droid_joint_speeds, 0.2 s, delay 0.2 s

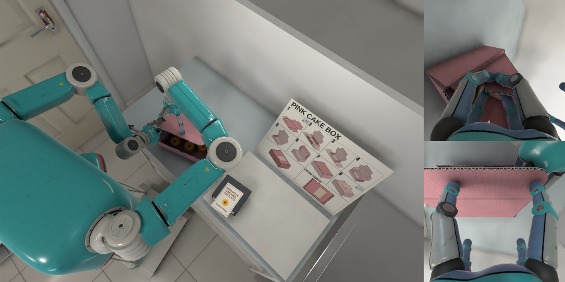R joints 81 37 -63 95 88 -98 22, 454 -100 1068, 0 0 -100, 63 78 0, 126, tips 0 -72 123, 73 0 123, 0 72 124, -73 0 123. L joints 85 8 -100 106 -154 99 172, 422 -30 964, 83 0 -56, 37 74 56, 2, tips 0 7 123, 7 0 122, 0 -9 124, -8 0 122. Torso joints 520. Base. Camera 115 -464 1886, 36 22 -91, 53 -85 0

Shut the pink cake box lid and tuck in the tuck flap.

[0.00, 0.00, 0.00, 0.00, 0.00, 0.00, 0.00, 0.00, 0.000, 0.000, 0.000, 0.000, 0.000, 0.000, 0.000, 0.000, 0.000, 0.000, 0.000, 0.000, 0.00, 0.00, 0.00, 0.00, 0.00, 0.00, 0.00, 0.93, 0.000, 0.016, 0.001, 0.017, 0.000, 0.000, 0.000, -0.015, 0.001, -0.014, 0.000, 0.002, 0.000, 0.000, 0.000, 0.00]
